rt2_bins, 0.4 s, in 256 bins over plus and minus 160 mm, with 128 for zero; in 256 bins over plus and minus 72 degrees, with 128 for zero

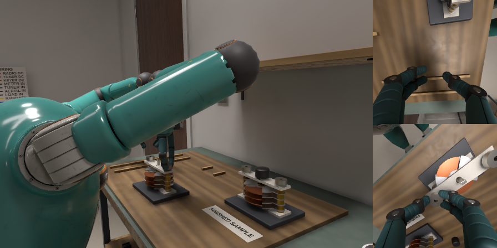R 348 -40 117, 1 -1 -100, 55 83 0, 16, tips 0 -17 145, 12 15 146, -12 17 146. L 398 219 124, 0 1 -100, -99 13 0, 29, tips 0 24 146, 12 -23 147, -12 -22 147. Base. Camera 40 -736 346, 47 87 -15, 87 -48 -4

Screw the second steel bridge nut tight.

0 127 129 128 129 128 60 252 128 128 128 128 128 128 128 128 128 128 128 128 128 128 128 196 128 128 128 128 128 128 128 128 128 128 128 128
